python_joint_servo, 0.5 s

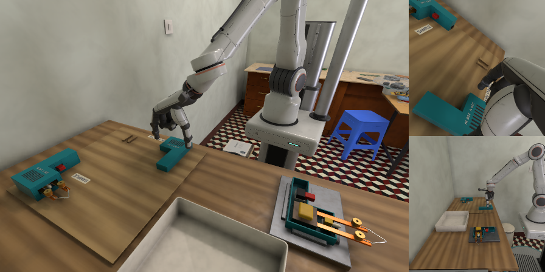R joints 17 8 123 -65 51 89, 505 -255 68, 0 0 -100, 14 -99 0, 78, tips 22 -1 177, 21 134 178, 9 62 105, -14 57 93, -30 55 84. Torso joints 479. Base. Camera 925 174 433, -71 -48 -51, -57 82 0
arm.servo_j([0.302, 0.148, 2.151, -1.139, 0.884, 1.554])
arm.gripper.move(0.078)
arm.move_thumb(0.022, -0.001, 0.177)
arm.move_index(0.021, 0.134, 0.178)
arm.move_middle(0.009, 0.062, 0.105)
arm.move_ring(-0.014, 0.057, 0.093)
arm.move_little(-0.030, 0.055, 0.084)
torso.move(0.479)
base.move(0.000, 0.000, 0.000)

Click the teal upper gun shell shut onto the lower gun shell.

arm.servo_j([0.294, 0.164, 2.157, -1.165, 0.882, 1.600])
arm.move_middle(0.009, 0.061, 0.105)
